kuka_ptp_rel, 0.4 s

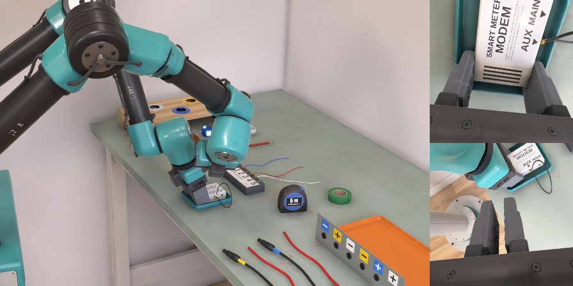R joints 1 35 96 36 54 78, 602 -166 171, 1 75 -66, 98 -14 -15, 10. L joints -26 54 115 -82 29 -69, 609 -41 23, 31 6 -95, 17 -99 -1, 54. Camera 128 -1616 929, 29 86 -42, 95 -31 2

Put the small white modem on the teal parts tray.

L: PTP_REL {A1 -0.23, A2 0.26, A3 -0.38, A4 1.11, A5 0.46, A6 -0.59}
L: GRIP(69.7)
